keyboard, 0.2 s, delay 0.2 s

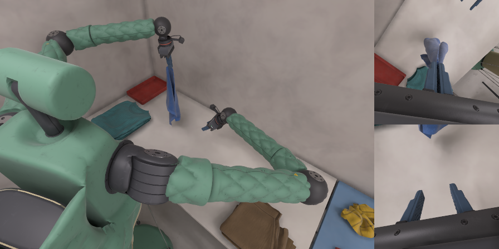R 118 924 851, -50 79 36, 59 0 81, 51. L -95 602 1014, 13 99 -3, -22 0 -97, 2. Base. Camera 1124, 0 73 68, 100 0 0

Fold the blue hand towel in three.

L> x2
